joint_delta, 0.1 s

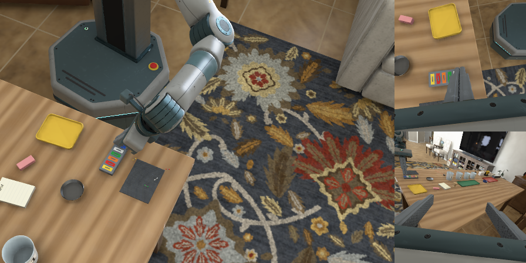R joints 32 26 -19 122 -119 62 -16, 645 -62 226, 56 78 -26, 83 -55 13, 128. L joints 33 58 -14 75 -92 100 100, 571 535 40, 7 -49 -87, -99 -16 0, 1. Torso joints 647. Camera 1008 937 1070, -48 -20 -85, -52 85 10

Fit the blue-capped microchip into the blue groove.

R500500500500501500500500 L499501491496508492487499
